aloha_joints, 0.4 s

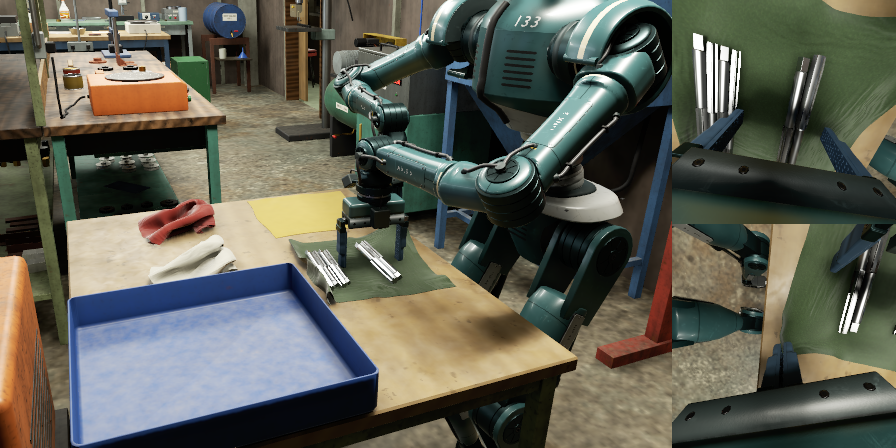R joints 49 51 -85 135 54 -79 -27, 259 -126 47, -1 17 -99, 94 34 5, 2. L joints 55 14 -84 95 56 -90 -16, 375 -7 18, 1 0 -100, -100 9 -1, 108. Torso joints 434. Base. Camera 873 958 518, -37 -85 -37, -92 40 2
[0.964, 0.247, -1.465, 1.666, 0.977, -1.568, -0.272, 0.98, 0.850, 0.888, -1.486, 2.353, 0.943, -1.377, -0.477, 0.02, 0.434, 0.000, 0.000, 0.000]

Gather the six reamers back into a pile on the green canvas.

[0.967, 0.243, -1.462, 1.651, 0.980, -1.565, -0.283, 0.98, 0.851, 0.888, -1.486, 2.353, 0.944, -1.378, -0.479, 0.00, 0.434, 0.000, 0.000, 0.000]
